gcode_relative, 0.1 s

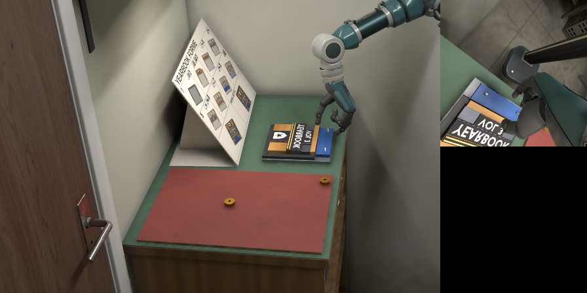R 367 -388 69, 48 7 -87, -86 20 -46, 29, tips 15 17 124, 15 78 125, 6 44 74, -9 40 66, -21 39 60. Base. Camera 476 1349 1096, 9 -85 -52, -99 -6 -9

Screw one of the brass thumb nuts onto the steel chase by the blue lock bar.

G91 G1 X0.0 Y0.0 Z0.0 A0.0 B0.0 C0.0 S44.6
M100 (thumb) 0.0 -9.0 1.0
M100 (index) 3.0 8.0 1.0
M100 (middle) -1.0 5.0 19.0
